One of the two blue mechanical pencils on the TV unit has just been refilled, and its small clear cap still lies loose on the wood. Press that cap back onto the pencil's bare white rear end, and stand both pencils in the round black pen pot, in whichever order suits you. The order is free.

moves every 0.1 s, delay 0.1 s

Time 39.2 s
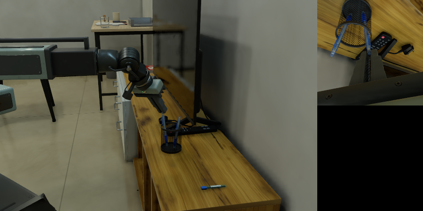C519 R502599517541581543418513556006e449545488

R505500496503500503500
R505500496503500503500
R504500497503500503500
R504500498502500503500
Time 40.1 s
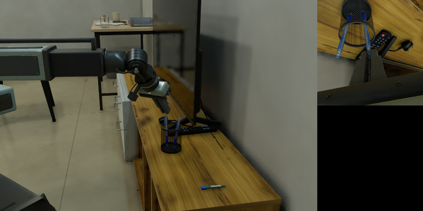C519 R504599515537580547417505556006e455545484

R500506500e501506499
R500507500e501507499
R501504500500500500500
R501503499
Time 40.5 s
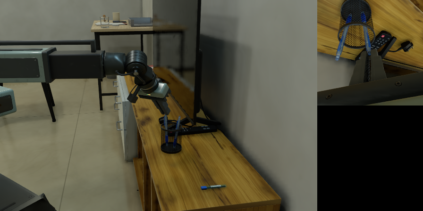C519 R504600515537579548417504556006e455547483

hold
hold
hold
R501500501
R501496501e502494502
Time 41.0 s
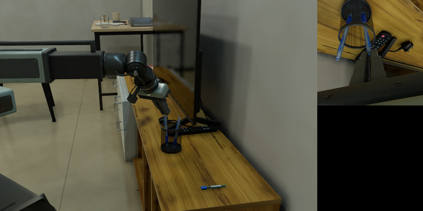C519 R504600515537580548417504556006e454547483

R501494501e502492501
R501496500e502495500
hold
hold
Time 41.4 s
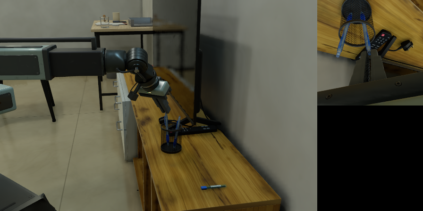C519 R504598515536580547417504556006e455545484

hold
R499500501
R499500502498500499500
R499501503497501498500
R499502505496501497500
R499502506495501496500
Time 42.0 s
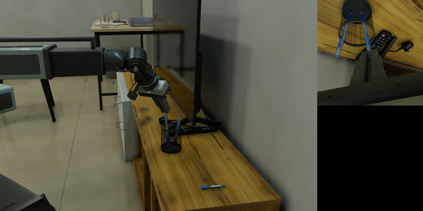C519 R504599516538581544418508557006e453544487

R498502506495501496500
R498501505496501497500
R499501504497501498500
R499500503497501499500
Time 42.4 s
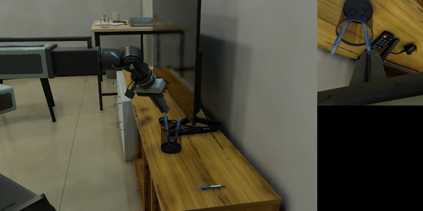C519 R503599519543582538419516557006e449545492

R499500502498500499500
hold
hold
R500501500500500500528
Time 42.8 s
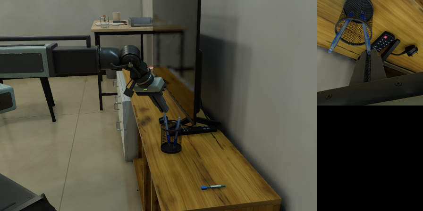C519 R503599520544582536420518557006e449544493

hold
hold
hold
hold
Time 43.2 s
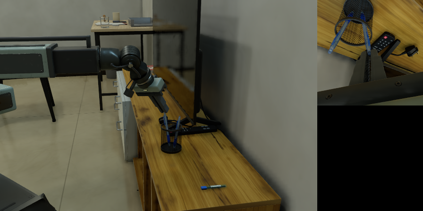C519 R503600520544582536420518557034e449545493

hold
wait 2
R500498500
R500493500e499493500
R500485500e499486500
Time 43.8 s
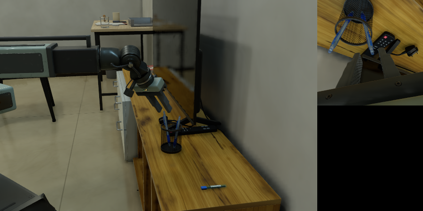C519 R503598520544582536420518557034e449543493

R500478500e498480500
R500474500e497478499
R500471500e496478498
R500472500e497479498
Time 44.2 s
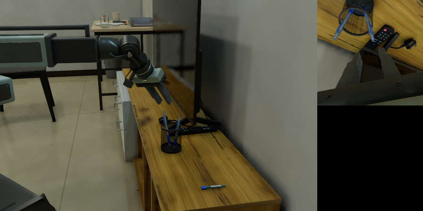C519 R503588520545581537420519557034e448534493

R500474500e498479499
R500475500e499479500
R500475500e499479500
R500475500e499479500
